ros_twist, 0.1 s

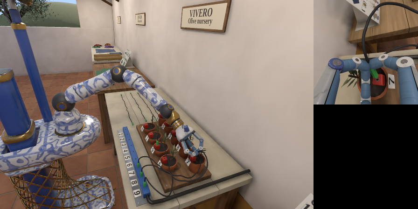R 583 -522 157, 24 -82 -51, -61 28 -74, 0, tips 0 1 130, 10 9 131, -9 5 130. Base. Camera 143 -928 680, 41 79 -45, 89 -45 3

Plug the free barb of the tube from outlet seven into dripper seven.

twist: {linear: {x: 0.003, y: 0.009, z: -0.023}, angular: {x: 0.00, y: 0.00, z: 0.00}}
gripper: {position: 0.016}
thumb: {thumb_x: 0.000, thumb_y: 0.000, thumb_z: 0.000}
index: {index_x: 0.000, index_y: 0.000, index_z: 0.000}
middle: {middle_x: 0.000, middle_y: 0.000, middle_z: 0.000}
cmd_vel: {linear: {x: 0.000, y: 0.000}, angular: {z: 0.00}}
